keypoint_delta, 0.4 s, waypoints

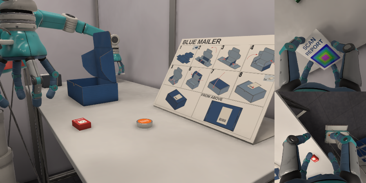R -218 97 419, 0 100 1, -71 -1 71, 70, tips 0 -42 123, 42 0 123, 0 42 123, -42 0 123. L -146 179 1427, 1 100 0, -64 0 77, 68, tips 0 45 123, 57 0 123, 0 -37 123, -56 0 124. Base. Camera 244, 0 21 98, 100 2 0

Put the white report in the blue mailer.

R499500500503499496496499503t500500500i500500500m500500500r499500500 L452453447514501490486500506t500486498i470500498m500525492r527500498 B500500500
